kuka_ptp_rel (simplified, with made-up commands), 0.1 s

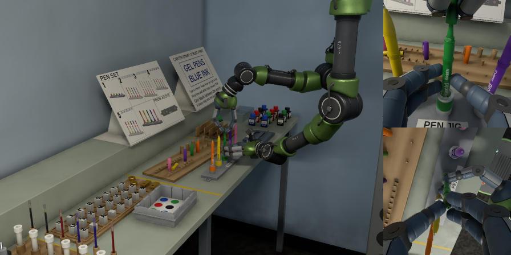R joints -34 9 91 -9 -62 -166, 512 53 1010, 0 0 -100, -93 -37 0, 0, tips 0 -10 145, 12 8 147, -12 6 146. L joints -26 -9 63 -30 32 120, 508 47 924, 98 -1 -18, -1 -100 0, 7, tips 0 12 145, 12 -12 147, -12 -12 146. Torso joints 831. Base. Camera -114 1621 1545, 42 -86 -30, -90 -44 0

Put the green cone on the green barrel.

R: PTP_REL {A1 0.00, A2 0.07, A3 -0.73, A4 -0.07, A5 0.65, A6 0.13}
R: GRIP(0.4)
L: GRIP(0.0)
